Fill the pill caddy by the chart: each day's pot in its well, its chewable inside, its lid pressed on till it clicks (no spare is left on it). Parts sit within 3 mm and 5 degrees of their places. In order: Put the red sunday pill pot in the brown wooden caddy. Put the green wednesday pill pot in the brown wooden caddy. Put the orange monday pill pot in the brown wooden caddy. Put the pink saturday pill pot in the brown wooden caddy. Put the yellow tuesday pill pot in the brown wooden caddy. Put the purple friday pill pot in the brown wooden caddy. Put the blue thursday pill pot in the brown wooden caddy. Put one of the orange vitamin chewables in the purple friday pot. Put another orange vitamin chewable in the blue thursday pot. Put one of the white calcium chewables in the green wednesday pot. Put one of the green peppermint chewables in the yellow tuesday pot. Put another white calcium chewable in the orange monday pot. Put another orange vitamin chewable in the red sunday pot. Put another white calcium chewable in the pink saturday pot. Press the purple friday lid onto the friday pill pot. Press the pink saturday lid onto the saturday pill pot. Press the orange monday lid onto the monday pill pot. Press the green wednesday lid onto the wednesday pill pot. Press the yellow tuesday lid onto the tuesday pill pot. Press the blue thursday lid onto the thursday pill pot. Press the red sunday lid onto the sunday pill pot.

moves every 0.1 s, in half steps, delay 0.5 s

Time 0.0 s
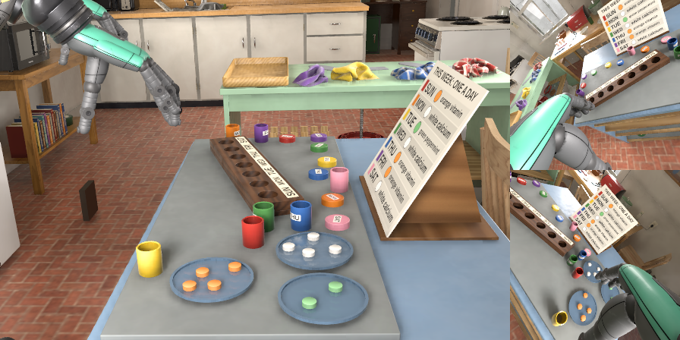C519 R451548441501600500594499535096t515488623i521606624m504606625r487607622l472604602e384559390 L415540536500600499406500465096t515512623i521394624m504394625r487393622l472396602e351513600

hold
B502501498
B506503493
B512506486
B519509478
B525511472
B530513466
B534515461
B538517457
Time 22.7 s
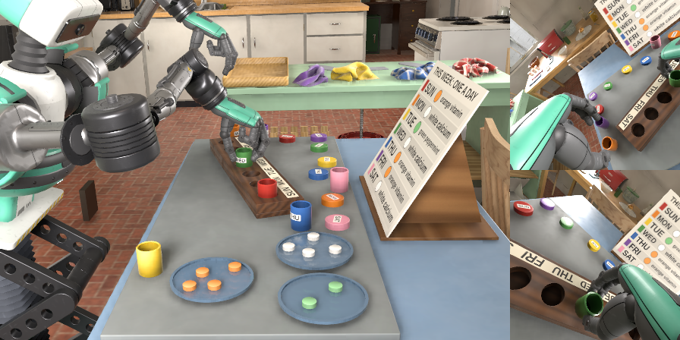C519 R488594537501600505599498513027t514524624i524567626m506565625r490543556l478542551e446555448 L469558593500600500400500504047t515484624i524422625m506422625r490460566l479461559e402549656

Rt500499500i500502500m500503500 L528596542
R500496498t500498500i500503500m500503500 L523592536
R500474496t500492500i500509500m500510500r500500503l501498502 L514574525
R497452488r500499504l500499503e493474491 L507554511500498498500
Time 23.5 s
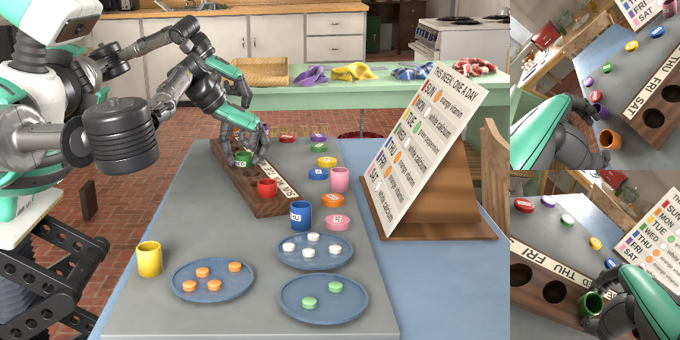C519 R488595537501600505599498513035t514521624i524571626m506569625r490543556l478542551e446557448 L478587605499600500400499504047t515484624i524422625m506422625r490460566l479461559e391561659

R468480388i499499500r500500502e426502408
R468484388498500502500e416502413
R468484388r500500502l500500501
R468484388
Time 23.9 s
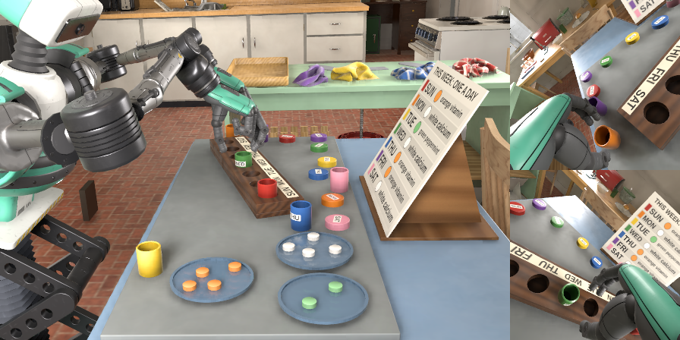C519 R485585526501600504599498513048t515515624i524578626m506577626r490541563l478540556e442552440 L478592606500600500400500503047t515484624i524422625m506422625r490460566l479461559e389562659

R468486386496500502500
R468486386l501499501
R468486388
R468486388498500500500
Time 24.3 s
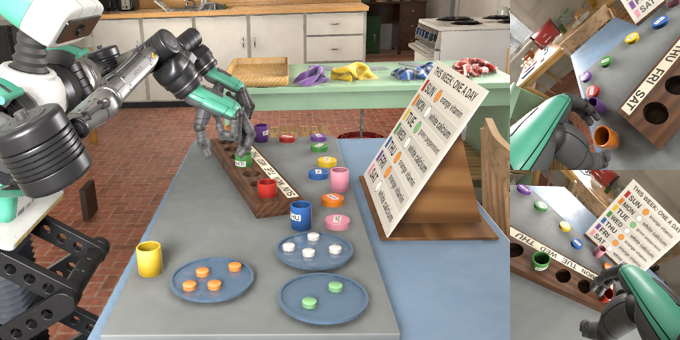C519 R478581503501600504599498513047t515516624i524578626m506577626r490541565l478540558e428553421 L478592606500600499400500503047t515484624i524422625m506422625r490460566l479461559e389563659

R470486390
R471488398
R477496420498500502500
R485504447
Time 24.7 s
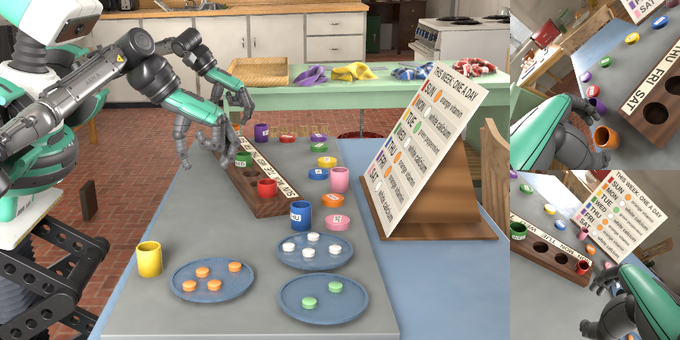C519 R472578479501600502599499513047t515516624i523577626m506577626r490541566l478539559e406556408 L478592606500600499400500503047t515484624i524422625m506422625r490460566l479461559e389562659

R494506474498500500500
hold
hold
hold
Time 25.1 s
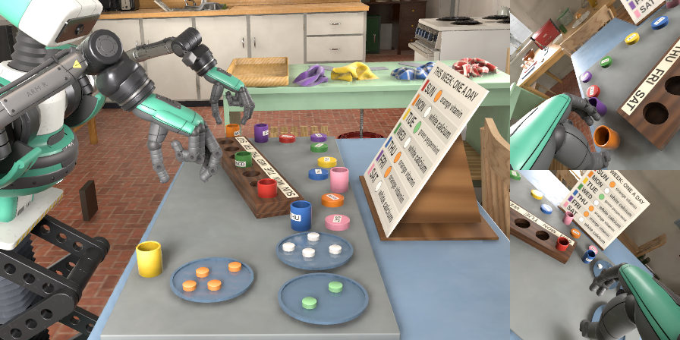C519 R465575457501600502599498513047t515516624i523577626m506577626r490541566l479539559e383559402 L478592606500600500400500503047t515484624i524422625m506422625r490460566l479461559e389562659

hold
L502518500t500498500i500503500m500502500
L502536502t500495500i500505500m500505500
L502534502i500505500
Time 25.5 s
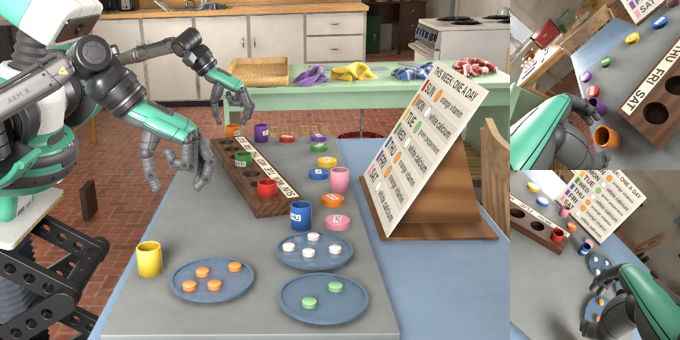C519 R464576453501600501599499513047t515516624i523577626m506577626r490541566l479539559e376560402 L478592606500600500400500503047t515484624i524422625m506422625r490460566l479461559e389562659

L500516502t500496500i500505500m500505500
L500506500t500497500i500505500m500505500
Lt500497500i500505500m500505500
Lt500497500i500505500m500505500
Lt500497500i500505500m500505500
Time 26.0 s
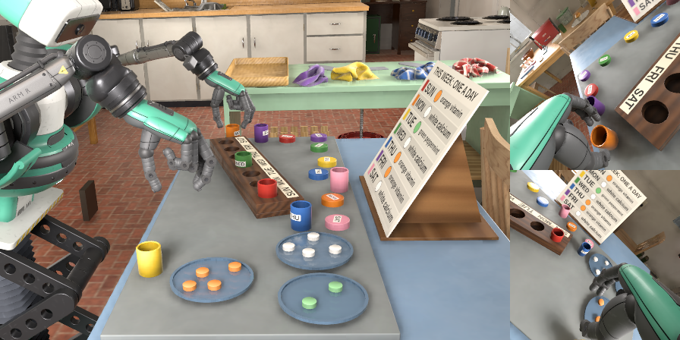C519 R464576453501600501599499513047t515516624i523577626m506577626r490541566l479539559e376559402 L479596606500600500400500503043t515483624i524424625m506424625r490460566l479461559e388563659

Lt500501500i500500499m500502500
L500492500t500493499i499503499m500502499r500500499
L499456494502502500500t501485497i499506498m500505498r500500497l500500498
L502420482502504500500t501481496i499508498m500506497
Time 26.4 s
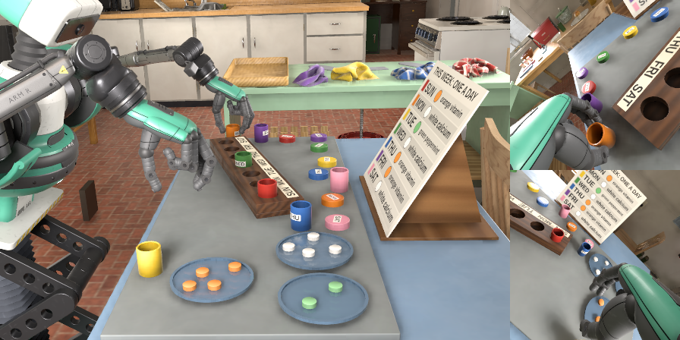C519 R464576453501600501599499513047t515516624i523577626m506577626r490541566l479539559e376559402 L479598606500600500400500503033t515478624i524430625m506430625r490460566l479461559e388563659

L510420449500506500500t501486497m500506498r500500497l500500497
R500500498 L515444414t501485496i499509498m500507497r500500497
Re500502500 L517468394500504500500t501487497i499508498m500506498l501500498e588448474
L518484386500506500500r500500497l501499498e587442466
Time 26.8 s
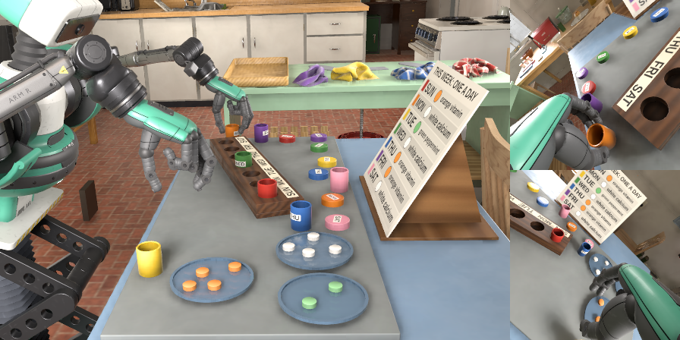C519 R464576453501600501599499513047t515516624i523577626m506577626r490541566l479539559e376559402 L479597606500600500400500503031t515479624i524432625m506433625r490460566l479461559e388563659

L518494386500506500500t501488497i499507498m500505498r500500497l500499498
L516502384500506500500t501486497i499508498m500506498l500500498
L518498386t501488497i499507498m500505498r499499497l500500498
L516500386498506498500t501485497m499506498l500499498
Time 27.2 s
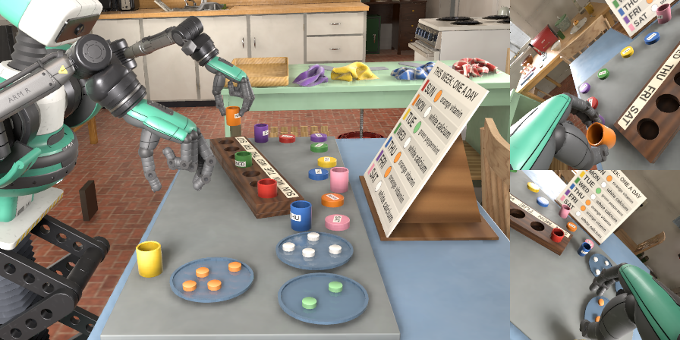C519 R464576453501600501599499513047t515516624i523577626m506577626r490541566l479539559e376559402 L480583596500600500400500506029t515477624i524432625m506433625r491460562l479460556e399558658

L518500386498506498500t502483496i499508498m499507498l500499498e577462421
L518500384498506500500t502481495i499509498m499508497r500499499e571462416
L518498384500504500500i499510498m500508497r500499499l500499499
L516500386500506500500
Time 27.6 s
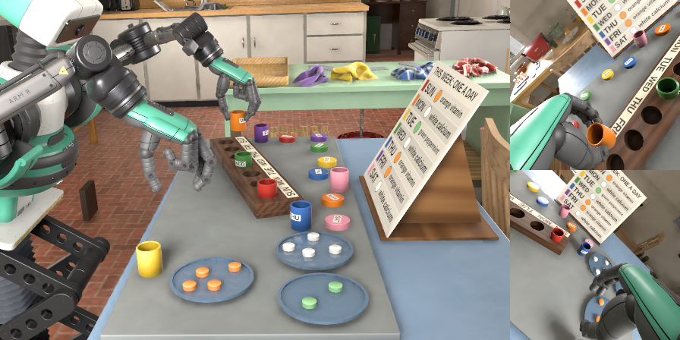C519 R464576453501600501599499513047t515516624i523577626m506577626r490541566l479539559e376560402 L484582573500600501400500510029t515477624i524433625m506433625r491460559l479460554e418547649

L518500386500506498500r500498499
L518502388498506498500e544488404
L517508390e536490401
L515516400498504498500e528498409
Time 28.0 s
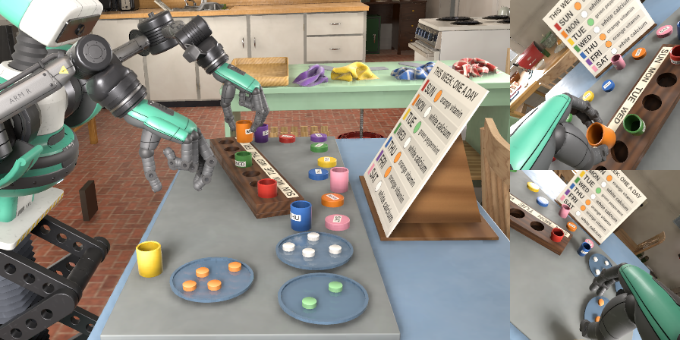C519 R464576453501600501599499513047t515516624i523577626m506577626r490541566l479539559e376560402 L488581549500600500401500514028t515476624i524432625m506433625r490459557l478459551e434539633

L510528431500504498500
L505534467
L501526492498502498500
L502510500t501488497i498507498m500505498
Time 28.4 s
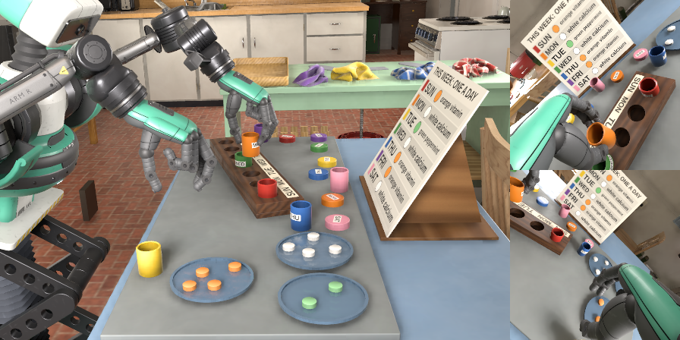C519 R464576453501600501599499513047t515516624i523577626m506577626r490541566l479539559e376560402 L492582525499600501402499518028t515476624i524433625m506433625r490457556l478458551e446535612

hold
hold
L502500504498500500500
L505504506494500501500
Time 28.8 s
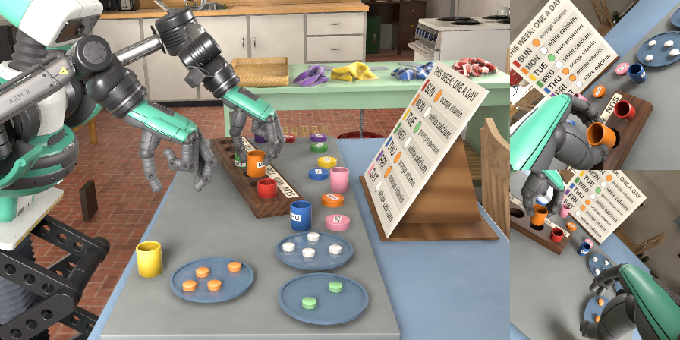C519 R464576452501600501599499513047t515516624i523577626m506577626r490541566l479539560e376560402 L494587509500600501402499520028t515476624i524433625m506433625r490457556l478458551e451536598

L504508504
L500510502
L500516500
L500520500
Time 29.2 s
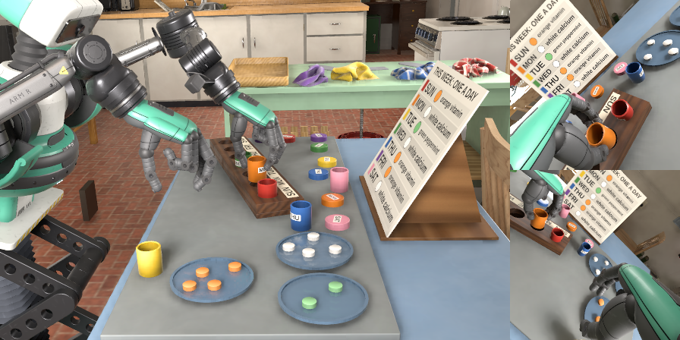C519 R464576452501600501599499513047t515516624i523577626m506577626r490541566l479539559e376560402 L494589509500600500402500520029t515477624i523433625m506433625r490457556l478458551e451537599

L500514500
hold
hold
R479516472 L498508500t501490498i500505499m500503499
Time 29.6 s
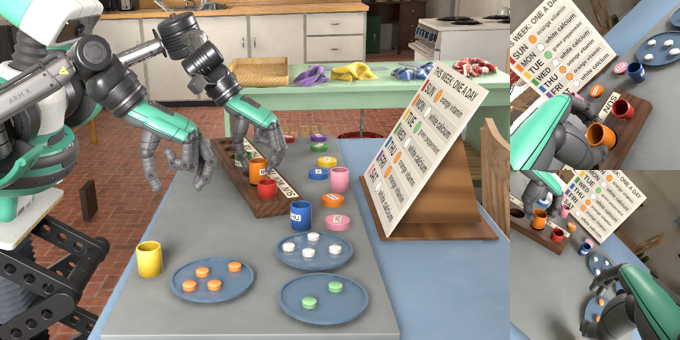C519 R464576453501600501599499513047t515516624i523577626m506577626r490541566l479539559e376560402 L495590510500600497402500520029t515477624i523433625m506433625r490457556l478458551e451538600

R459534445 L498516500t500497500i500502500m500501500
R448546434 L498514500t500501500i500499500m500499500
R453550440 Lt500501500m500499500
R470548460e433514520 L500502500500500502500t500502500i500498500m500498500
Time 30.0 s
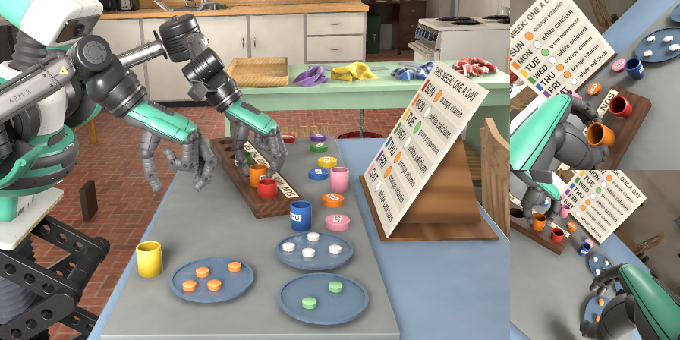C519 R464576452501600501599499513047t515516624i523577626m506577626r490541566l479539559e376560402 L495593510500600497402501520029t515477624i523433625m506433625r490457556l478458551e452540600

R486542483e469510513 L500498500t500502500i500498500m500498500
R498526496 L502478500t500506500i500493500m500493500r500501501l500501501
L506456501i500492500m500492500r500501502l500500503e492474501
L533444505t500503500i500494500r500502506l500501504e494478495
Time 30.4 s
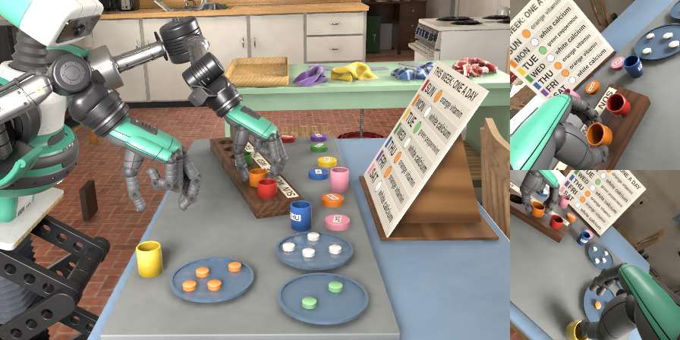C519 R458582444501600501599499513047t515516624i523577626m506577626r490541566l479539559e362562404 L495595510500600497402501520031t515478624i524432626m506432625r490457556l478458551e452541600

L563448509502500500500t500501500r500501504l501503504e499490486
L587468511502500500500r500503504l501502505e504504482
L597486512r500501505l500500503
L600498513502500498500l500500503
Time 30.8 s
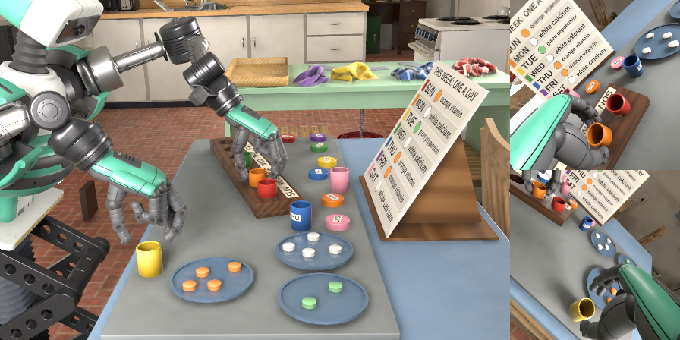C519 R454591438501600501599499513047t515516624i523577626m506577626r490541566l479539559e352564407 L495594510499600497402500520037t515481624i524428626m506429625r490457556l478458551e452541600

L597502512
L595510512
L587518511r500500501e508524455
L559530507502500498500
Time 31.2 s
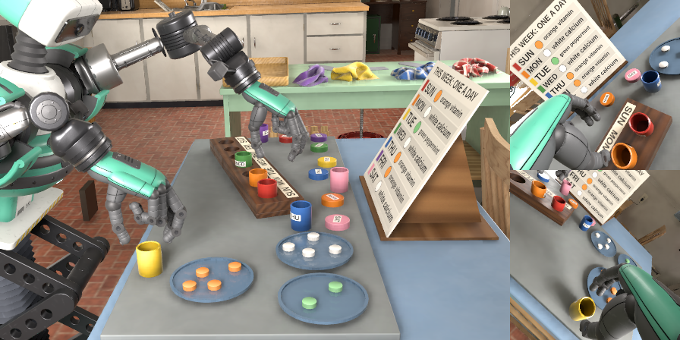C519 R453591438501600500599499513047t515516624i523577626m506577626r490541566l479539559e352564407 L506584511499600498402499520046t515484624i524423626m506423625r490459561l479461556e451538598

L526534504
L506526501
hold
hold
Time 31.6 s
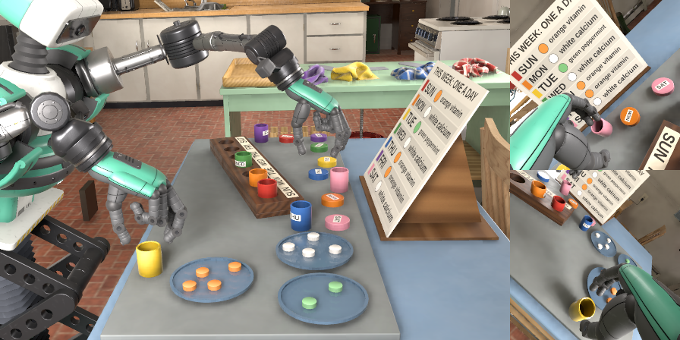C519 R453591438501600500599499513047t515516624i523577626m506577626r490541566l479539559e352564407 L526585514499600499402499521046t515484624i524423626m506423625r490460565l478461559e454543590

hold
L500522500t500497500i500503500m500502500
L500540500498500498500t500495500i500505500m500505500
L500538500i500505500
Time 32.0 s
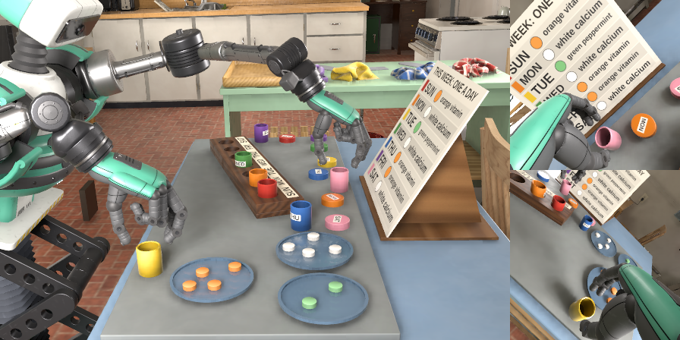C519 R454591438501600501599499513047t515516624i523577626m506577626r490541566l479539559e352564407 L534591515499600500402499521046t515484624i524423626m506423625r490460566l478461559e455547585

L500516500t500496500i500505500m500504500
Lt500496500i500505500m500504500
L498500500i500506500m500504500
Lt500497500i500506500m500504500
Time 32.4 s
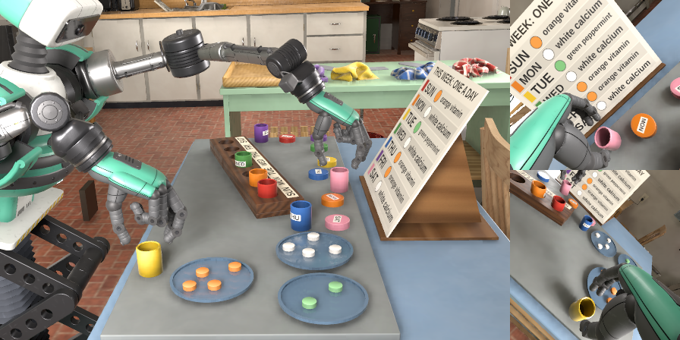C519 R453591438501600501599499513047t515516624i523577626m506577626r490541566l479539559e352564407 L534592515500600500402500521046t515484624i524423626m506423625r490460566l478461559e455547585

Lt500501500i500501500m500505500
Lt500499500i500502499m501500500
L500496502t501492499i499505499m500502499r500500499
L498476502t501483497i499508498m500504498r500500497l501500497
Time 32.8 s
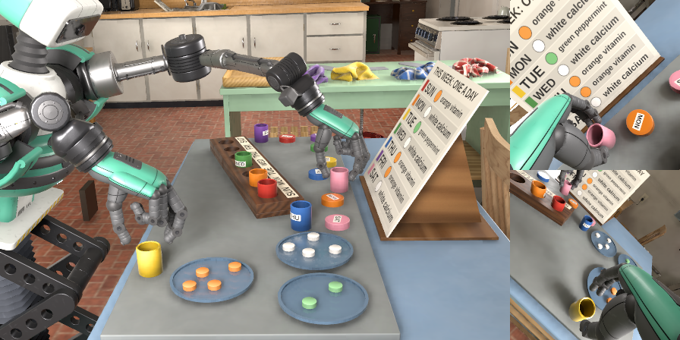C519 R454591438501600501599499513047t515516624i523577626m506577626r490541566l479539559e352564407 L534597515500600499402501521034t515478624i524430626m506428625r490460566l478461559e456550586

L493452509m499506498
L469444535i499509498m500507498r500500497e488462551
L443454565r500500497l501499498
L427472587t501485496r500500497l501499498
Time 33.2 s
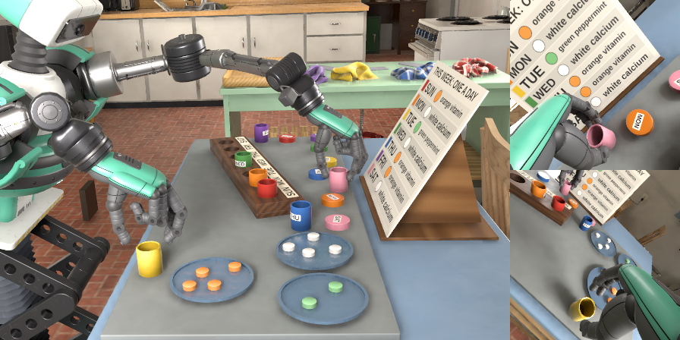C519 R454591438501600501599499513047t515516624i523577626m506577626r490541566l479539559e352564407 L534597515500600499402501521032t515479624i524432626m506432625r490460566l478461559e455550586

L421488589500500502500t501482495i498510497m500508497r500500497l500500498
L421496589t502480495i498511497m499509497r500500497l500500498
L421498589l500500498e451496605
L421500589r500499498l500499498e444498599
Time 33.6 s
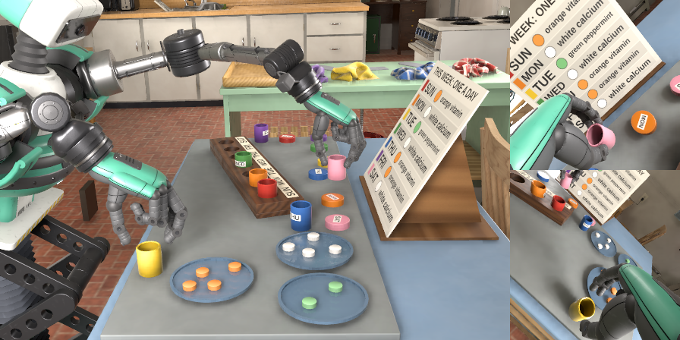C519 R454591438501600501599499513047t515516624i523577626m506577626r490541566l479539559e352564407 L532590517501600499402501521029t515476624i524433626m506432625r490460563l479461556e455546591

L419500589t502480494m500509497e436506594
L419500589e430512590
L422502591r499499499l500499499
L421500589
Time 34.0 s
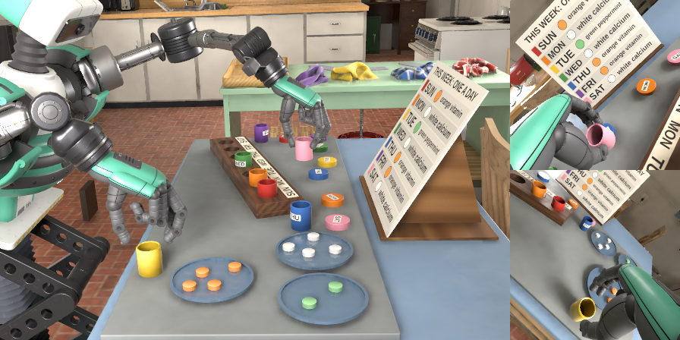C519 R454591439501600501599499513047t515516624i523577626m506577626r490541566l479539559e352564407 L517586535501600499402502520028t515476624i524434626m506432625r491460560l479460554e448542615

L421502589
L423502587r500499499
L427504583
L443508563
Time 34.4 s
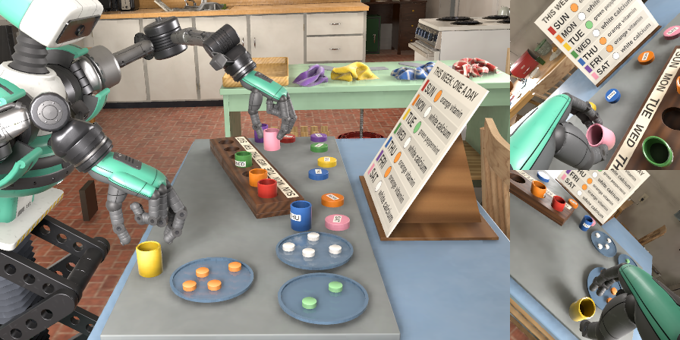C519 R454591438501600501599499513047t515516624i523577626m506577626r490541566l479539559e352564407 L500586554501600499402502520028t515476624i524434626m506433625r491459558l479459552e435543635

L461512541
L482508520
Lt500486497i499509498m500506498r500499499
L500500502500500502500
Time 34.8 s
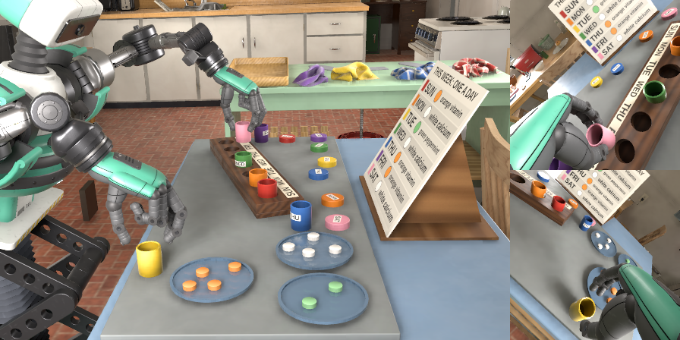C519 R454591438501600501599499513047t515516624i523577626m506577626r490541566l479539559e352564407 L485586572501600499402502520028t515476624i524434626m506432625r490459557l478458551e416550651

hold
hold
L498504500498500500500
L498508498494500501500
